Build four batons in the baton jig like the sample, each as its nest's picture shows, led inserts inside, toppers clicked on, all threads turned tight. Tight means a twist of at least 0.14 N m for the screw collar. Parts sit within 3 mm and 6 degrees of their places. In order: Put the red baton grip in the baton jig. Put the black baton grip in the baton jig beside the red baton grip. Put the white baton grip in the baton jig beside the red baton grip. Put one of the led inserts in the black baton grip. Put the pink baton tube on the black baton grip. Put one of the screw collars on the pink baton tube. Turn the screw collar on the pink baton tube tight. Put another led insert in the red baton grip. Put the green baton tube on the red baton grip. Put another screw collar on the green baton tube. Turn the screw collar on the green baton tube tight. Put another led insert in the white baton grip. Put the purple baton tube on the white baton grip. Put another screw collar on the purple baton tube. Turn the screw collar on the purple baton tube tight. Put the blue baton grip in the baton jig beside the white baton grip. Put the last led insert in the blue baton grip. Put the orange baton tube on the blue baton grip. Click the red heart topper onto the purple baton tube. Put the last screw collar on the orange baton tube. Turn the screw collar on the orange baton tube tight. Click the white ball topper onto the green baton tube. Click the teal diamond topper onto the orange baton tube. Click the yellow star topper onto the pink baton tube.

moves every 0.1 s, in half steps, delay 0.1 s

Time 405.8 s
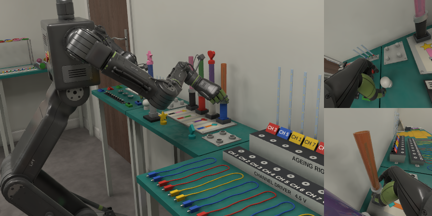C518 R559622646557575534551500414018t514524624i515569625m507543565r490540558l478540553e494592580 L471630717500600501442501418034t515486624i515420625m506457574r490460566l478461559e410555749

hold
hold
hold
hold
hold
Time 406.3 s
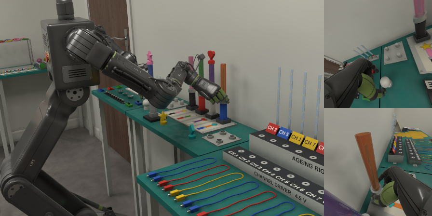C518 R559622646558575533550500413024t514520624i515573625m507543566r490540559l478540554e493592581 L471630717500600501442501418034t515486624i515420625m506457574r490460566l478461559e410555749

R503500495502460501500t501500500i500501500m500500504r500500502l500500502e512494438
R507500493502420501500m500500506l500500503
R507500486500400500500m500500506e513470355
R507498490500394500500r500500502e511452372
R506496495502404501500l500500502e513444404
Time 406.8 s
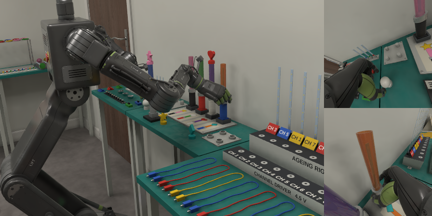C518 R559622646536575555584500445024t515520624i515574626m507543572r490540561l478540556e496589561 L471630716500600501442501418034t515486624i515420625m506457574r490460566l478461559e410555749

R504496498502420501500m500500501r500500502e517442441
R504494498503438499500t500504500i500495500r500500504l501499502
R505492496503464499500
R502494497501492498500t500504500i500495500
R494498498500526500500t500501500
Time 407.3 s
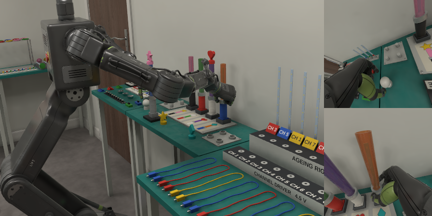C518 R559622646494574567600501507020t515522624i515571626m507543574r491540566l479540559e500576546 L472630717500600501442501418034t515486624i515420625m506457574r490460566l478461559e409555749

R490498500500552500500t501506499i501493498m500500499r500500498l500500499
R493498500500562500500t501512498i501488497m500500497r500500497l500500497e485548539
R493496500501562498500t502513497i502486496
R493496503499560497500t502514497m500500497r500500497l501500497
R493496503498560499500t502514497i502486497m500500497r499500497
